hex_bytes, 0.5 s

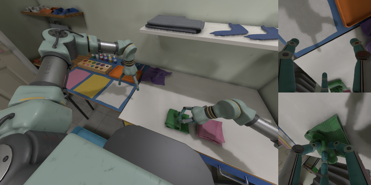R 258 530 260, -53 82 22, 5 29 -96, 22, tips 0 -20 145, 16 9 145, -15 9 145. L -59 453 502, 0 100 0, 39 0 92, 142, tips 0 82 147, 71 -41 146, -71 -41 147. Base. Head 22 48. Camera 1322, 0 75 67, 100 0 0

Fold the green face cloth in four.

83781E7A1800800800B8680081B7F47CB7DF7F98337DF7F2800800800800800800000800800800800800800800800800800800800800800
